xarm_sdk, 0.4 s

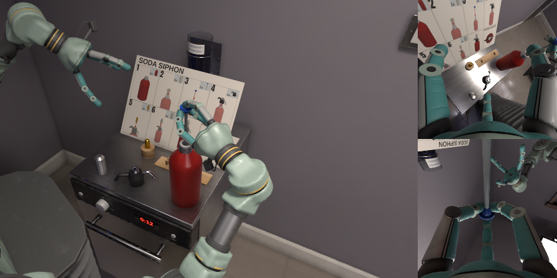R 543 -34 322, 9 97 21, -88 -2 48, 11, tips 0 -15 146, 11 6 146, -12 7 146. L 500 240 309, 61 -46 -64, 16 -72 67, 142, tips 0 82 147, 71 -41 147, -71 -41 147. Base. Camera 141 -499 725, 57 54 -62, 72 -69 6
right.set_servo_cartesian([543.1, -33.7, 321.8, 66.4, 58.6, 154.4])
right.set_gripper_position(68)
right.move_thumb(0.0, -14.6, 145.9)
right.move_index(11.2, 6.3, 146.3)
right.move_middle(-11.8, 6.6, 146.0)
left.set_servo_cartesian([499.9, 240.2, 309.5, 133.7, -21.5, 33.3])
left.set_gripper_position(850)
left.move_thumb(0.0, 81.6, 146.7)
left.move_index(70.8, -40.9, 146.8)
left.move_middle(-71.1, -41.0, 146.8)
base.move(0.0, 0.0, 0.0)

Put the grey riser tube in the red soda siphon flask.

right.set_servo_cartesian([543.1, -33.8, 247.6, 66.5, 58.6, 154.5])
right.set_gripper_position(0)
right.move_thumb(0.0, -4.7, 140.8)
right.move_index(-1.2, -1.5, 139.1)
right.move_middle(1.0, 0.3, 139.0)
left.move_index(70.9, -41.1, 146.1)
left.move_middle(-71.0, -40.5, 146.2)
